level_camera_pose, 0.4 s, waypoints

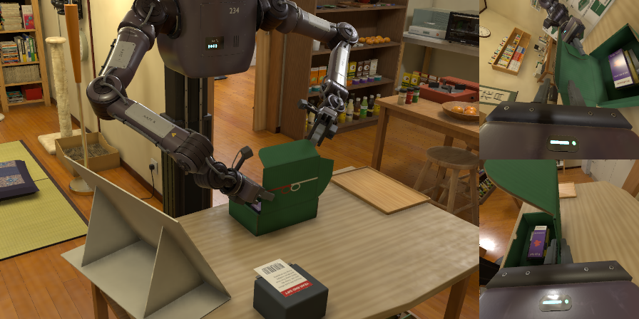R 97 612 1172, 72 50 48, 56 0 -83, 6. L 226 509 1299, -39 25 -89, -24 90 36, 35. Base. Camera 1494, 1 40 92, 100 -3 0
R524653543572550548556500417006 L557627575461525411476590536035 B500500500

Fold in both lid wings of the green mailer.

R524653543572550548556500417005 L569627580454537419461573556043
